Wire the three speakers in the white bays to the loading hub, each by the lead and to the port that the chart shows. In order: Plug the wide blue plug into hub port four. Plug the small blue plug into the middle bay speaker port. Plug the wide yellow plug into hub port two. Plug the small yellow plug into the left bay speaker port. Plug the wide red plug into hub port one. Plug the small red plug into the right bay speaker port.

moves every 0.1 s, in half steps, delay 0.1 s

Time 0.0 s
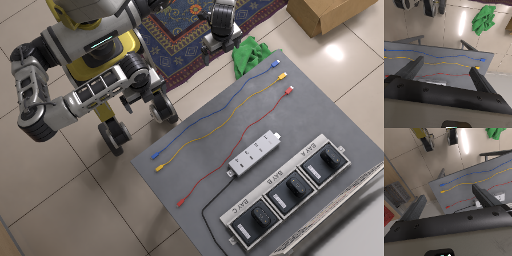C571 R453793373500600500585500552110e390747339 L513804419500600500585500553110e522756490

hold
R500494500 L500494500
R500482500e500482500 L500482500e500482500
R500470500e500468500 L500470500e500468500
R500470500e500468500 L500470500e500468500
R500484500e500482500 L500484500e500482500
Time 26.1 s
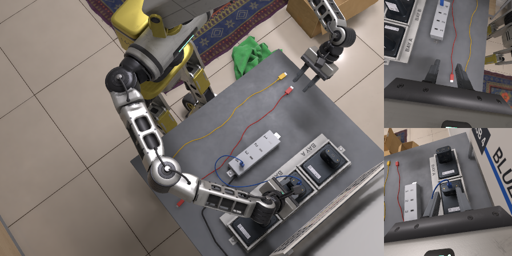C571 R563824310551576540562500422038e465765307 L579826399457583466438500578038e577783486

R379466506472500540500 L492532531526500467500
R372496524472500540500 L492534531528500466500
R370518535471500538500 L494532530527500464500
R372526539471500538500e448464502 L493530528527500464500
R372526541472500540500e452488498 L492530531526500467500
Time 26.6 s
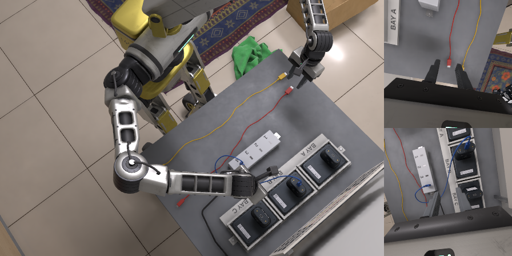C571 R530820314522596517562500421038e447749306 L577834407486598489438500578038e577781485

R372526541471500538500e460504496 L492530531526500467500
R373524538471500538500e469506497 L493528528528500466500
R372524539471500538500e478508498 L493526528528502466500
R373526538471500538500e488512496 L494528530526502467500
R374528540471500538500e502518495 L492526531525500465500
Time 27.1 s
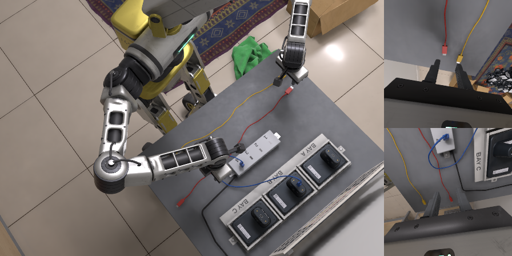C571 R497827325488599491562500421038e439751305 L575842415518598514439500579038e579782478

R380538538470502541500e525526493 L491524529527500464500
R387554533470502541500 L491524529528500466500e505504445
R398570529470500541500 L491524529527500469500e504496441
R408576528471500538500 L493520526525500469500e502490435
R424570524478500532500 L493518522520500473500e498498443
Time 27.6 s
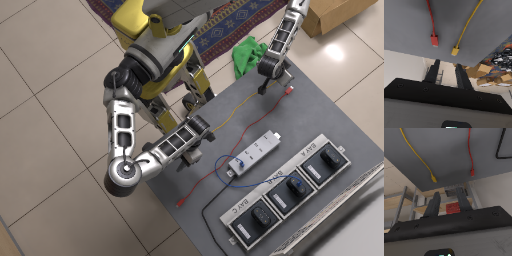C571 R467840334455583466561500421038e455760305 L573848423546581536439500579038e580783463

R445554518483500523500 L495512517516500479500e497502456
R466534512490500514500 L496508512510500488500e495504470
R485516506
L500500500
hold
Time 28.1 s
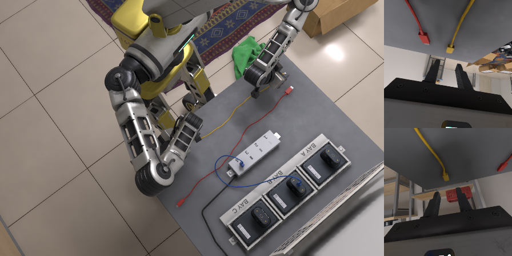C571 R456851337444571457561500421038e464769307 L572851426556570543439500579038e579783456

hold
R497516497500500500495 L503518503500498500495e500498494
R493534494e488536496 L508534505e500494487
R493542494e481548494 L508540505e498504490
R497538497e489540498 L505538502e498512494
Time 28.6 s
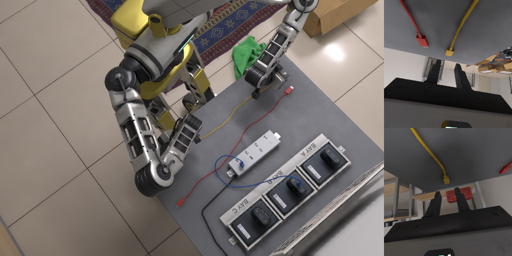C571 R455855336444571457561501421033e462775306 L573855427556570544438500579033e579783455

R499530498 L501532502
R502522499 L500522500
R500512500 L500512500
L500504500
hold
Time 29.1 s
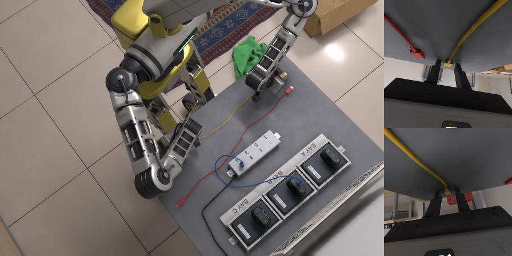C571 R455861336444571457561500421033e463779306 L573861427556570544438500579033e579785454

R500500500500500500467 L500502500501500502467
hold
hold
hold
hold
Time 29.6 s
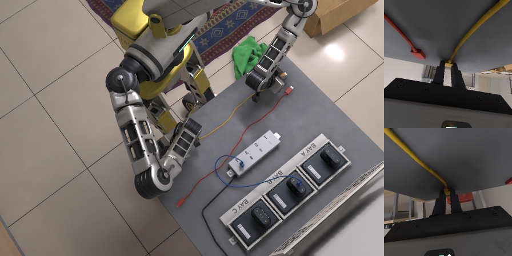C571 R455861336444571457561500421012e463779306 L574861427556570544438500579016e579785454

hold
R508478505507500489500 L490478491493500511500
R521456505516500479500e430468479 L478454476485502523500
R544450486525500469500e391458476 L466442449478504534500
R563458462529500464500e363466482 L455446425477506541500
